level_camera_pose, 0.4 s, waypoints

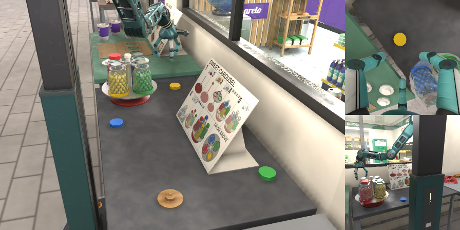R -18 528 1568, -1 100 -1, -72 -1 -69, 85, tips 0 -51 153, 44 26 152, -44 25 152. Base. Camera 706, 0 49 87, 100 -1 0
R495632642499600499428499431085t500500500i500500500m500500500 B500500500

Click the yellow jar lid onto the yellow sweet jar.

R504642642500600500430500428086
